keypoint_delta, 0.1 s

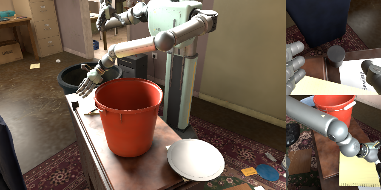R -182 277 1304, 24 50 -83, -97 8 -23, 126, tips 0 -75 145, 23 74 147, 0 74 147, -23 74 147. L -351 603 1099, -69 67 -28, -31 8 95, 84, tips 0 51 145, 23 -50 147, 0 -50 147, -23 -50 147. Camera 697, 0 50 87, 100 -1 0

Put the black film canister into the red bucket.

R500500500500500500500500500 L497504499503501493498502506t500495500i500505500m500504500r500504500
